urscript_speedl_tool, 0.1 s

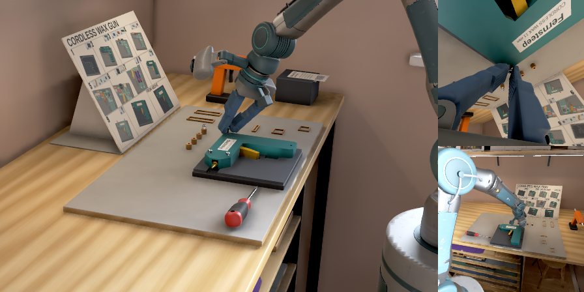R 41 559 1656, -39 90 19, -89 -31 -32, 7. Base. Camera 628, 2 35 94, 100 -5 0

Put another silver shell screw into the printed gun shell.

speedl(in_tool([0.000, 0.000, 0.000, 0.00, 0.00, 0.00]), a=5)
rq_move(193)
set_base([0.000, 0.000, 0.00])
